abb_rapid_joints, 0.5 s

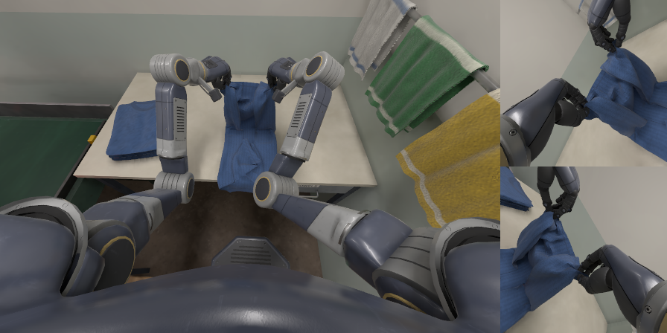R joints -38 55 44 87 -4 -78 -54, 645 -59 1071, 43 3 -90, 70 61 36, 0, tips 16 43 122, 22 58 126, 4 58 125, -13 52 122, -28 54 109. L joints 5 45 -8 90 24 -77 -31, 643 126 1070, 43 -1 -90, -73 59 -36, 0, tips 15 -45 122, 20 -59 126, 4 -55 125, -13 -50 122, -28 -53 109. Torso joints 604. Base. Head 3 60. Camera 101 4 1448, 49 2 -87, 5 -100 0
T_ROB_R: MoveAbsJ [-37.5,55.0,43.6,87.5,-3.8,-78.0,-54.1], vmax, fine, tool0;
T_ROB_R: g_MoveTo 0.0;
T_ROB_R: Set_thumb [16.4,43.4,122.2];
T_ROB_R: Set_index [21.8,58.2,125.6];
T_ROB_R: Set_middle [3.8,57.8,125.0];
T_ROB_R: Set_ring [-12.8,52.3,121.9];
T_ROB_R: Set_little [-27.9,54.2,108.9];
T_ROB_L: MoveAbsJ [4.9,44.8,-7.7,90.2,24.4,-76.8,-30.5], vmax, fine, tool0;
T_ROB_L: g_MoveTo 0.0;
T_ROB_L: Set_thumb [15.3,-45.2,122.0];
T_ROB_L: Set_index [19.7,-59.1,126.1];
T_ROB_L: Set_middle [3.6,-55.4,125.0];
T_ROB_L: Set_ring [-12.6,-50.2,122.0];
T_ROB_L: Set_little [-27.6,-52.7,109.3];
Set_torso [603.6];
Set_base [0.0,0.0,0.0];
Set_head [2.8,60.1];

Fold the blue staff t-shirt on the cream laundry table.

T_ROB_R: MoveAbsJ [-44.6,41.8,47.0,99.7,2.1,-74.6,-53.3], vmax, fine, tool0;
T_ROB_R: Set_thumb [18.2,65.3,111.2];
T_ROB_R: Set_index [20.1,41.9,119.1];
T_ROB_R: Set_middle [4.3,49.6,121.3];
T_ROB_R: Set_ring [-12.6,51.6,121.6];
T_ROB_L: MoveAbsJ [5.9,31.0,-8.4,102.4,23.4,-72.5,-32.6], vmax, fine, tool0;
T_ROB_L: Set_thumb [18.5,-66.6,110.8];
T_ROB_L: Set_index [19.8,-40.5,118.9];
T_ROB_L: Set_middle [4.1,-47.9,121.0];
T_ROB_L: Set_ring [-12.6,-50.1,122.0];
Set_base [-0.2,0.0,0.0];
